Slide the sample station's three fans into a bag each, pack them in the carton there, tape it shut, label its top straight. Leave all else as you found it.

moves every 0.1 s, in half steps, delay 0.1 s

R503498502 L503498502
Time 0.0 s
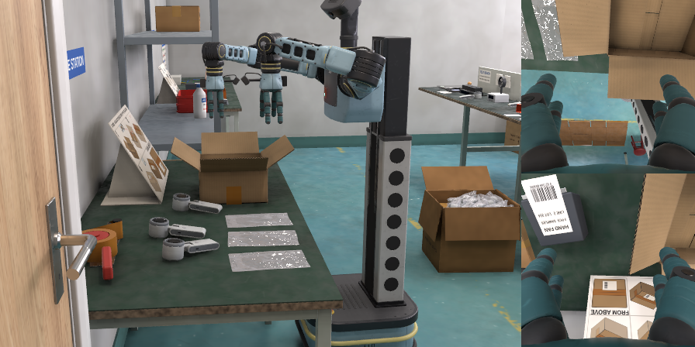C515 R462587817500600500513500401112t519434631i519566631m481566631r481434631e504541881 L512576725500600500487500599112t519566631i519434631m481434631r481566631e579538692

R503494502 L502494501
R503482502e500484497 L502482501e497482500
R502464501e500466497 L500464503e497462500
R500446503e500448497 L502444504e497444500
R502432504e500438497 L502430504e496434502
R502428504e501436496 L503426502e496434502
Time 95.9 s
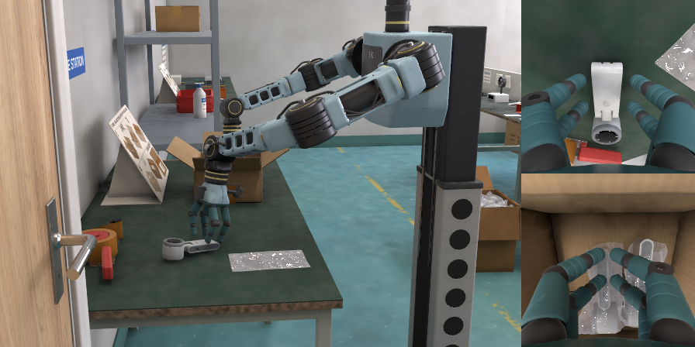C515 R480627742500599483400500499014t519484631i519515631m481515631r481485631e550550775 L469638624483597485563500423048t518532631i519468631m481467631r481532631e532558584

R500436500t500498500m500503500r500497500 L504528498
R499410502 L504518498
R496388505i500500501
R496370505
R498360499
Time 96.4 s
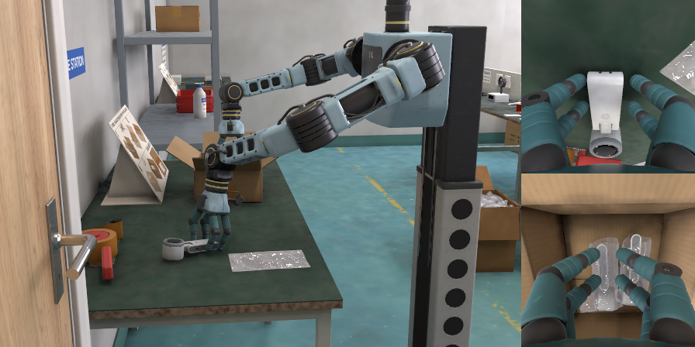C515 R480611743500599483400500499017t519483631i519517631m481516631r481484631e552545777 L469642624483597485563500423048t518532631i519468631m481467631r481532631e533560585

R506356489
R516358477
R524360466
R526384464e494474501
R518424474e491482498
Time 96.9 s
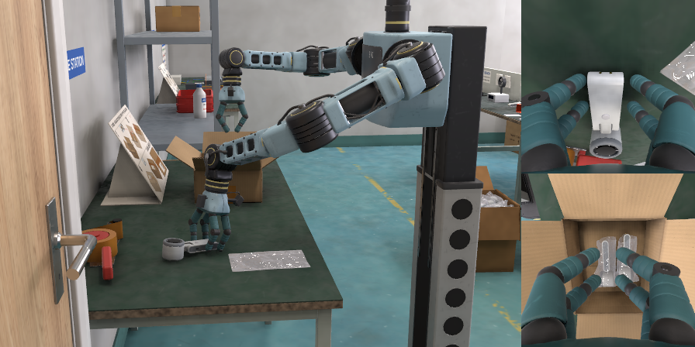C515 R482582739499599483400499499017t519483631i519517632m481516631r481484631e552539779 L469642624482597485563500423048t518532631i519468631m481467631r481532631e533560585

hold
R505486494
hold
hold
hold
hold
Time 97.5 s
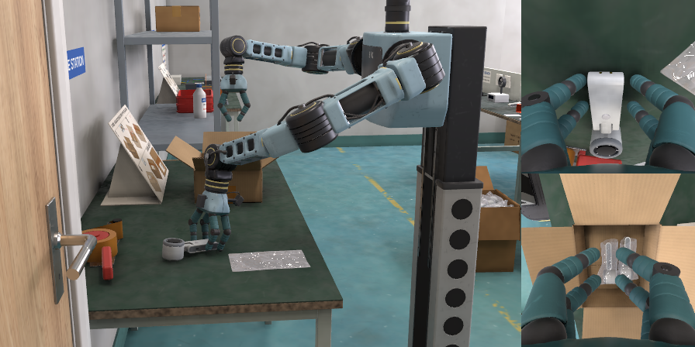C515 R483579738500599483400500499017t519483631i519517632m481516631r481484631e552537779 L469642624482597485563500423048t518532631i519468631m481467631r481532631e533560585

hold
R502498497
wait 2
R494502501503480500500t500488500i500512499m500512500r500488500 Lt500495500i500505500m500505500r500495500
R485506506507462501500t500476500i500524499m500524500r500476500
R480512509510446500500t500466500i500534499m500534500r500466500 Lt500495500i500505500m500505500r500495500
R477514513513438500500t500473500i500528500m500528500r500472500 Lt500495500i500505500m500506500r500494500
R477514513513436500500 Lt500495500i500505500m500506500r500494500
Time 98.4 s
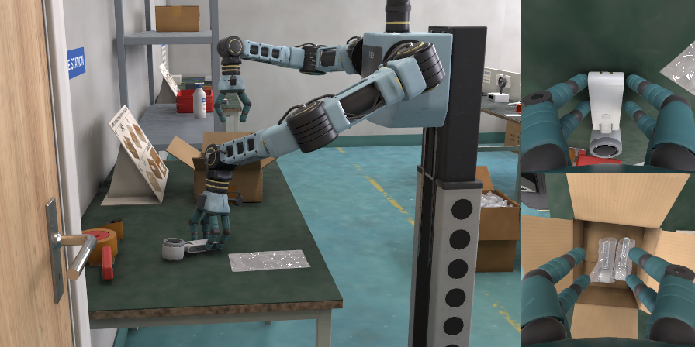C515 R480581739504599487403501475078t519451632i519546632m481546632r481454632e547539776 L469642624482597486563500422038t518526631i519472631m481472631r481527631e533560585

R477512513513434500500 Lt500495500i500505500m500506500r500494500
R479512511513434500500 Lt500499499i500501499m500502499r500498499
R479512511512434501500 Lt500487496i500520494m500521493r500480493
R479514511513436500500 Lt500475489i500538482m500539481r500464481
R479514514513436500500 Lt500467483i500547471m500548469r500454470
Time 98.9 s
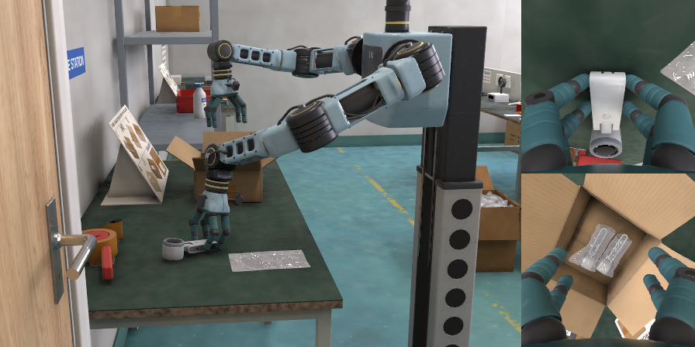C515 R476583742508600497421504439091t519446631i519553631m481553631r481447631e541540772 L469642624482597486563500422032t518524631i519475631m481474631r481523631e533560585

R480514512513436500500 Lr500455471
R481514511512436501500 Lt500469485
R481516511512436501500e484496488
R483516509512434501500
R484518508513434500500
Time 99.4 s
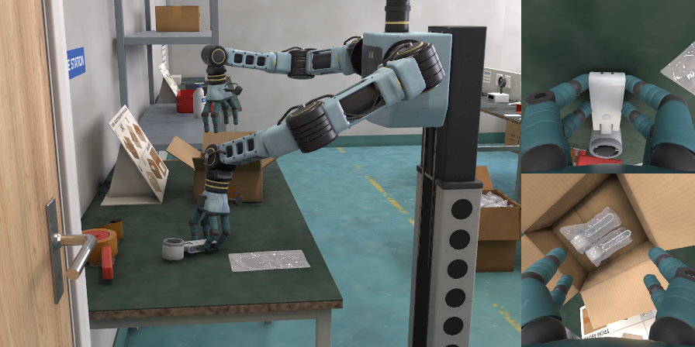C515 R471587745507599508454510412091t519446631i519553631m481553631r481447631e538540769 L469642624482597486563500422031t518522630i519475631m481475631r481522630e533560585

R487518507513436500500
R487520507512438501500
R487524507512444501500
R484534508509460502500
R482544506
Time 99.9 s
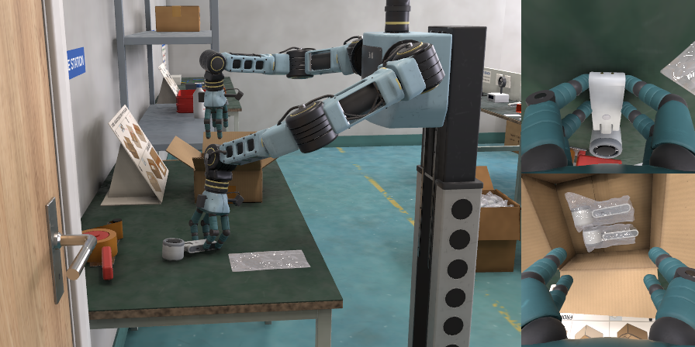C515 R468591747501598517495517402091t519446631i519553631m481553631r481447631e537541768 L469642624482597486563500422031t518522630i519475631m481475631r481522630e533560585

R483554505502490501500
R487560500
R491562498
R494562495
R497564495
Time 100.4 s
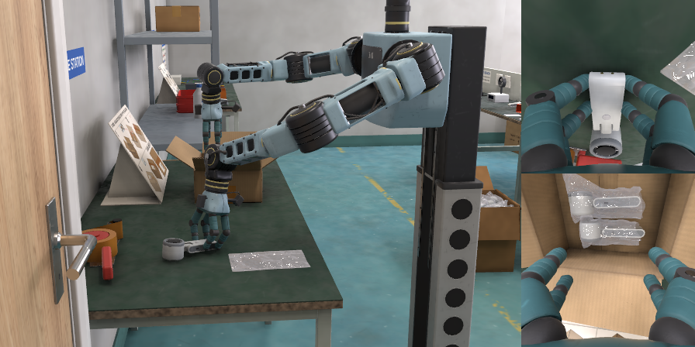C515 R464604748500598519501519402091t519446631i519553631m481553631r481447631e536545766 L469642624482597486563500422031t518522630i519475631m481475631r481522630e533560585

R497564495
R497564495
R495558496
R498542496
hold
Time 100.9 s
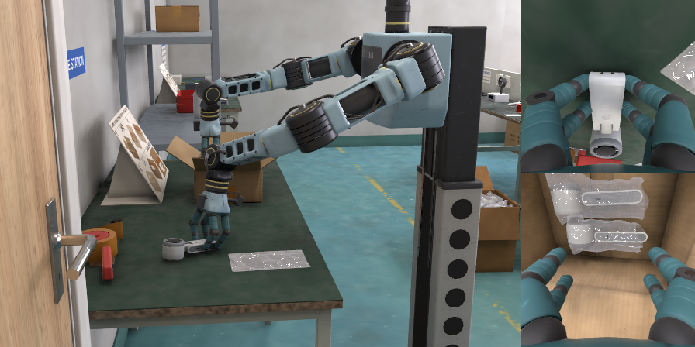C515 R463615747500598519501519402091t519446631i519553631m481553631r481447631e534549763 L469642624482597486563500422031t518522630i519475631m481475631r481522630e533560585

hold
hold
hold
hold
R502514494
R502532491
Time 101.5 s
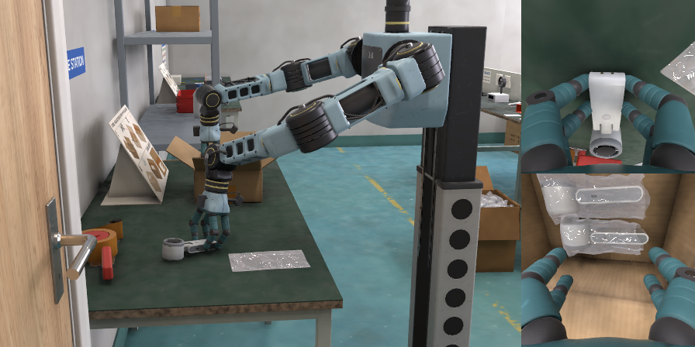C515 R463617747500598519501519402091t519446631i519553631m481553631r481447631e534550763 L469642624482597486563500422031t518522630i519475631m481475631r481522630e533560585

R500544487
R501548486
R503546487e488512480
R503542487 Lt501470486i500547470m500548469r500456472
R503536490
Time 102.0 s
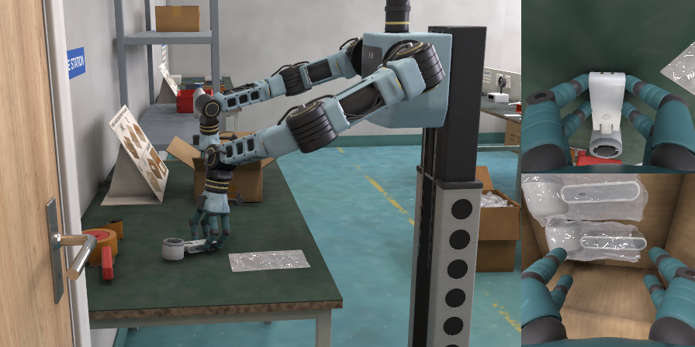C515 R462627745500598519501519402091t519446631i519553631m481553631r481447631e533553759 L469642624482597486563500422031t518522630i519475631m481475631r481522630e533560585

R503530492
R504526495
R502522497
R502516497
R503508500
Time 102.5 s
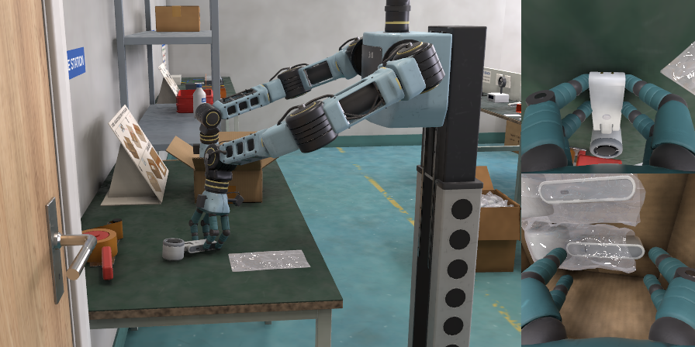C515 R462632744500598519501519402091t519446631i519553631m481553631r481447631e532555757 L469642624482597486563500422031t519522630i519475631m481475631r481522630e533560585

hold
hold
hold
R502498497503498500500t500504500i500496500m500496500r500504500
R502500497
R502500494504500501500t500504500
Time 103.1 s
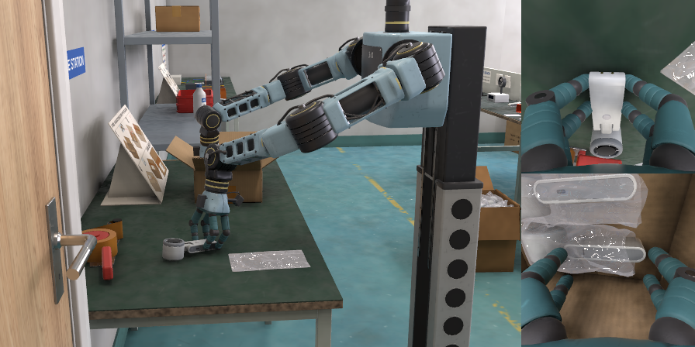C515 R463633744500598519502519402086t519449631i519551631m481551631r481449631e532555757 L469642624482597486563500422031t519522630i519475631m481475631r481522630e533560585

R502502494504500501500t500508501i500487501m500487501r500513501
Rt500501500i500499500m500499500r500501500
Rt500511500i500484500m500483500r500517500
Rt500499499i500503499m500505499r500495499
Ri500504499r500495499
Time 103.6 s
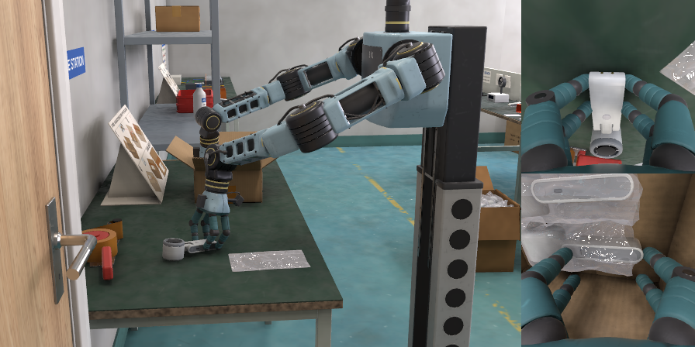C515 R462633743500598521502521402072t519455631i519544632m481540632r481460632e532555756 L469642624482597486563500422031t519522630i519475631m481475631r481522630e533560585

Rt500495499i500507498m500509499
Rt500497500i500504500
Rt500499500i500501500
hold
Rt500501500
hold
R503500500
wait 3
R502500504503500500500t500513500i500488500m500488500r500512500
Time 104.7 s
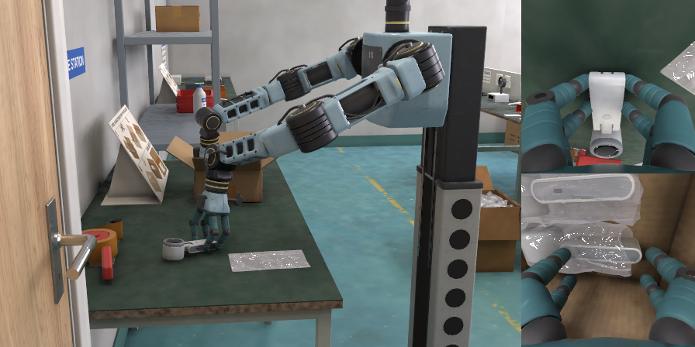C515 R463634744500598521502521402083t519451631i519550631m481549631r481452631e532555756 L469642624482597486563500422031t519522630i519475631m481475631r481522630e533560585

R504502508506500499500
R503502510507500501500t500512500i500488500m500488500r500512500
R501504511507500501500i500487500m500490500r500510500
R501504511507500501500t500523497i500464494m500470494r500529494
R503504512507500501500t500535491i500447482m500455482r500545482
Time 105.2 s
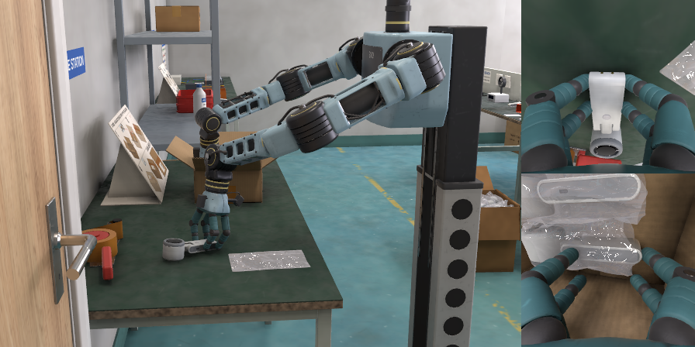C515 R462634745500596526502526404051t519466630i519534631m481522629r481478629e531555756 L469642624482597486563500422031t519522630i519475631m481475631r481522630e533560585

R504504511507500501500t500537488i500448478m500457479r500543479 Lt499471487i501547469r501456472
R503504510t500527492i500462483m500476488r500525488
R502502507t500509500i500491498m500490497r500510497
R502502504502500501500t500502503i500500504m500498502r500503502
Rt500499503i500503504m500501503r500499503
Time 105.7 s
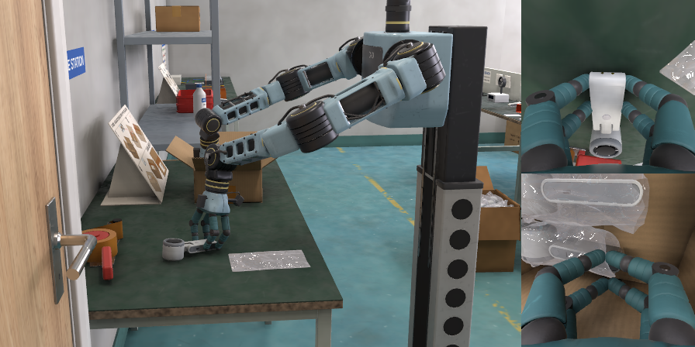C515 R463633746500596529502529404000t519490626i519505624m481506625r481494625e531555755 L469642624482597486563500423031t518522630i519476631m481475631r481522630e533560585

Rt500498503i500504504m500502503r500498503
Rt500493504i500510505m500509504r500491504
Rm500508504
Rt500494504
hold
